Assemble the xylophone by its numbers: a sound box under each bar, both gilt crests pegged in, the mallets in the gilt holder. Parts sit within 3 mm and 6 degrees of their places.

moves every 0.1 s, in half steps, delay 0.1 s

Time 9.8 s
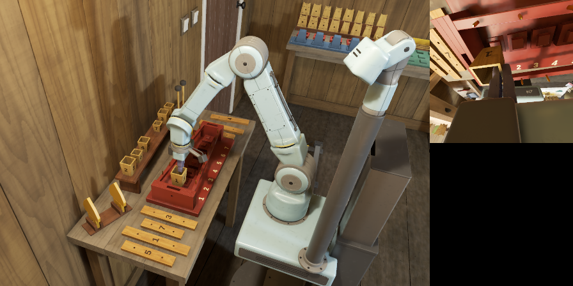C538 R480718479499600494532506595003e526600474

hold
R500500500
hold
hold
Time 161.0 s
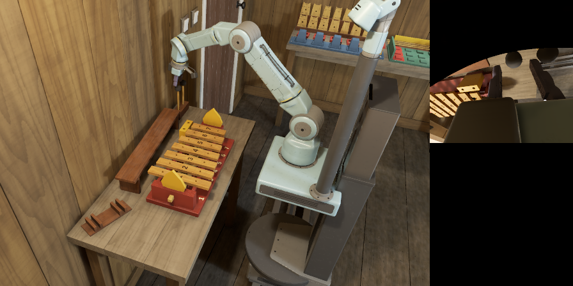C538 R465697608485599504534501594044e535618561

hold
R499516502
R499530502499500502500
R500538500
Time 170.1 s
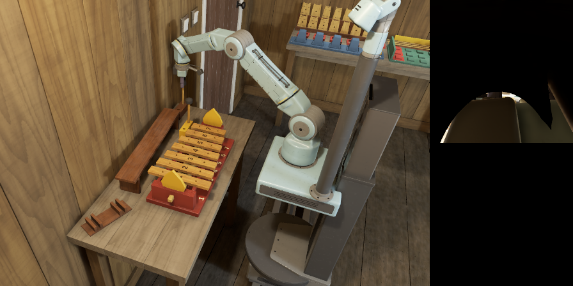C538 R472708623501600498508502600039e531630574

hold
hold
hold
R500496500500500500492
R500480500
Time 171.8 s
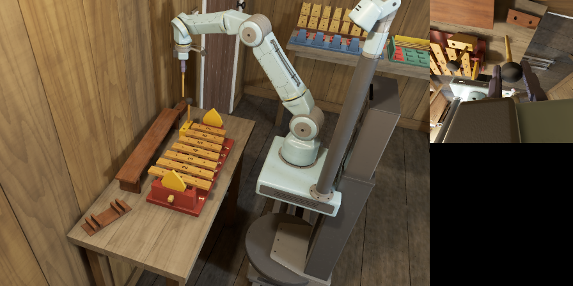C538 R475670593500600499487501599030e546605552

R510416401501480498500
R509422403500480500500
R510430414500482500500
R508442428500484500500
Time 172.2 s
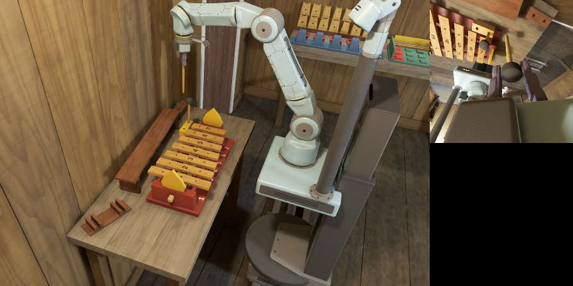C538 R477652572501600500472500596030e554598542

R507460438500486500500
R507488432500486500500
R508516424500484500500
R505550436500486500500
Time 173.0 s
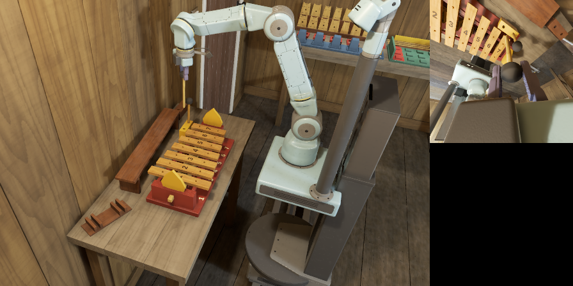C538 R480663548501600500456500590030e558595535

R500580496
R501570498
R501558498
R500532500
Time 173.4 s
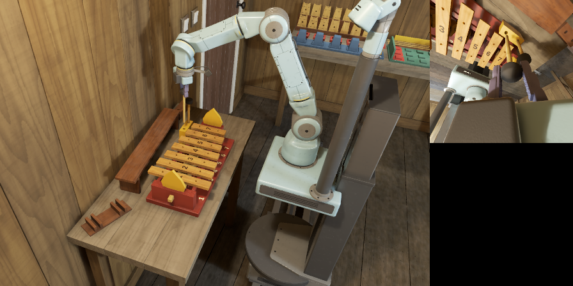C538 R480679547501600500456500590030e554597536

R500510500
hold
hold
R499506502500498500500
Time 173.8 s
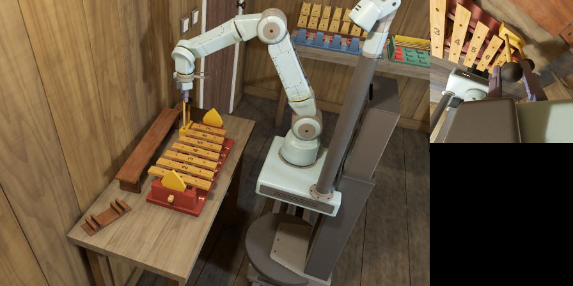C538 R480682547501600500456500590030e554597536

R499516502
R499522502
R500524500
R500530500
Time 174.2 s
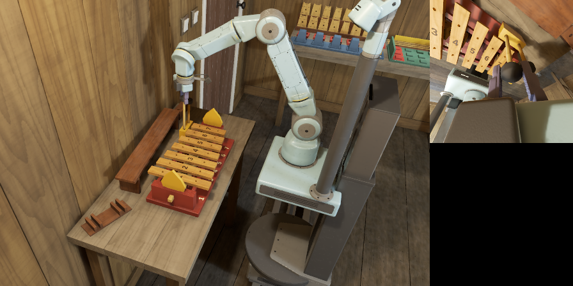C538 R480685548501600500455500589030e552598536

R500534500
R500534500
R500530500
R500518500
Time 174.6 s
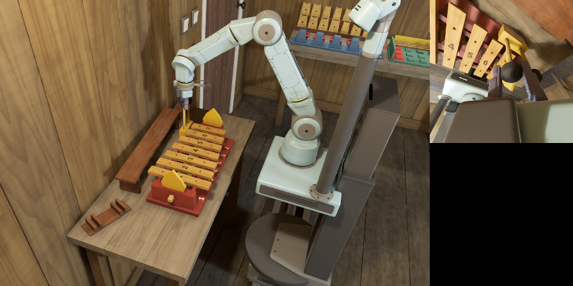C538 R480693548501600500455500589030e549600537

R500506500
hold
R500500500
hold
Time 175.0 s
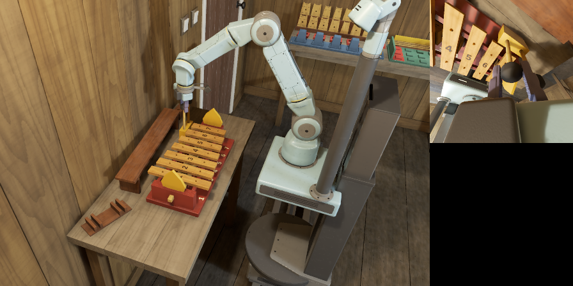C538 R480694548501600500455500589030e549600537

R500500500500500500532
hold
hold
hold
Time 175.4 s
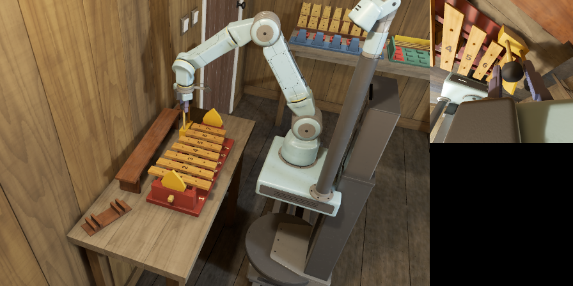C538 R480694548501600500455500589046e549600537

hold
hold
hold
R501500496
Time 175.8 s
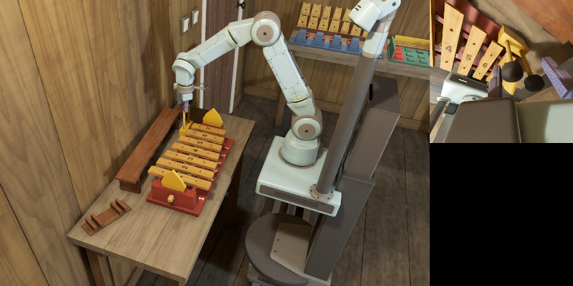C538 R480694548501600500455500589063e549600537

R502496494
R501478496
R501460498
R505452498
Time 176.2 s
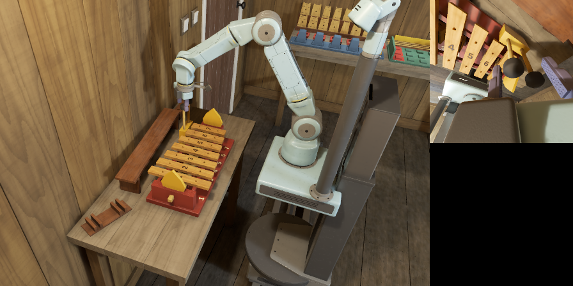C538 R480690547501600500455500589063e551599536

R515454495
R535464488
R552476481
R565484476
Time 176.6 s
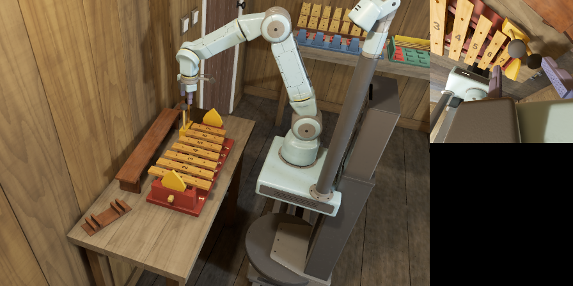C538 R487682544500600500455500589063e560594534

R572488474
R585486468
R593486465
R580488471
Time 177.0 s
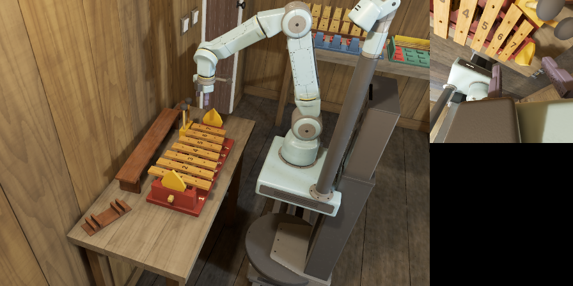C538 R505679538500600501455500589063e577588530

R557492479
R528496489
R508500497
hold
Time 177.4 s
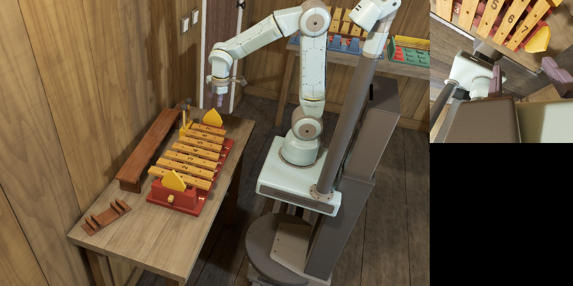C538 R513678535500600501455500589063e584586528

hold
hold
hold
hold
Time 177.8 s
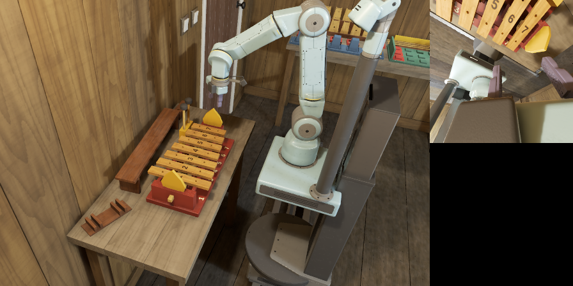C538 R513678535501600500455500589063e584586528

hold
hold
hold
hold
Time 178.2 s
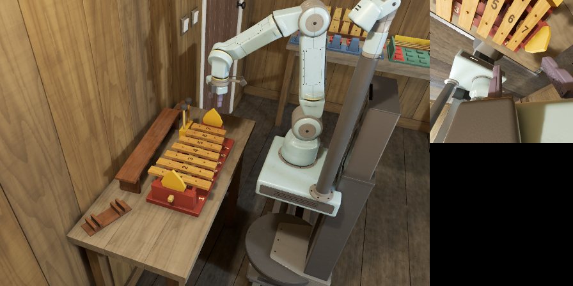C538 R513678535501600500455500589063e584586528

done
